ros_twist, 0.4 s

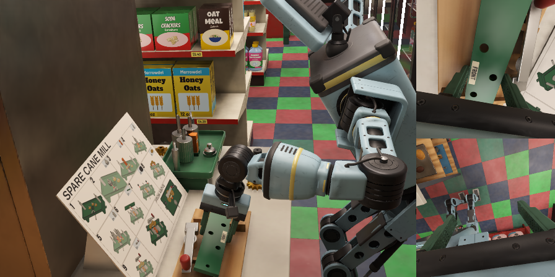R 292 -318 299, 0 0 -100, 0 -100 0, 110. L 438 557 29, 28 0 -96, 96 0 28, 58. Base. Camera 247 1469 741, 19 -88 -44, -98 -18 -7

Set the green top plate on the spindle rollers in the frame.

right_twist: {linear: {x: 0.000, y: 0.000, z: 0.000}, angular: {x: 0.00, y: 0.00, z: 0.00}}
right_gripper: {position: 0.110}
left_twist: {linear: {x: 0.002, y: -0.010, z: 0.066}, angular: {x: 0.00, y: 0.01, z: 0.00}}
left_gripper: {position: 0.048}
cmd_vel: {linear: {x: 0.000, y: 0.000}, angular: {z: 0.000}}
